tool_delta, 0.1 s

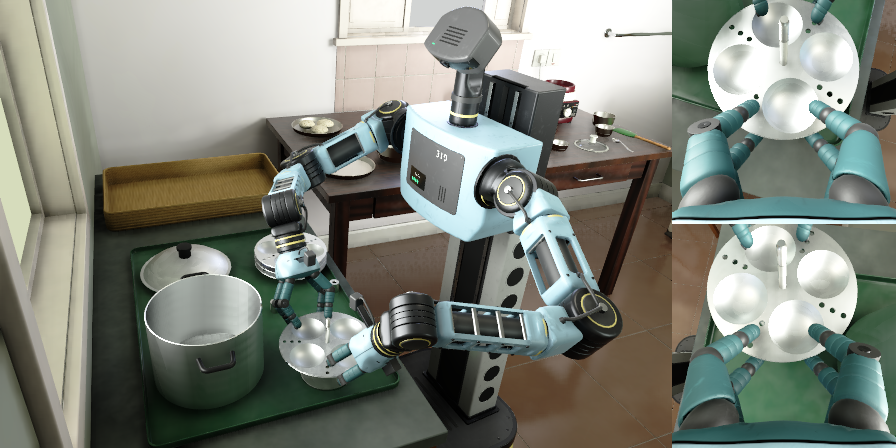R -26 682 844, 28 82 -50, -87 0 -48, 50, tips 19 -33 131, 19 33 131, -19 32 131, -19 -31 131. L 57 682 720, -34 82 46, 80 -1 60, 50, tips 19 33 131, 19 -33 131, -19 -32 131, -19 32 131. Base. Camera 767, 2 49 87, 100 -4 0

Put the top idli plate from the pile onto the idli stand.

R492505517500500500501t500500500i500500500m500500501r500501500 L488496513500500500500t500500500i500499499m500501500r500501500 B500500500
